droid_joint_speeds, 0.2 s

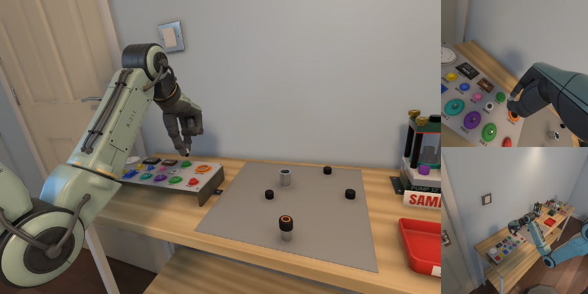R joints -19 12 122 7 -97 -9, 549 209 111, 1 0 -100, 85 52 1, 3, tips 20 39 148, 22 69 150, 8 54 76, -13 52 68. Torso joints 588. Camera 244 -345 333, 57 74 -35, 76 -64 -12

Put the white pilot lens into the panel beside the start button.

[-0.07, -0.21, 0.14, 0.24, 0.01, -0.30, 1.00, 0.000, 0.000, 0.000, 0.000, 0.000, 0.000, 0.000, 0.000, 0.000, 0.000, 0.000, 0.000, 0.000]
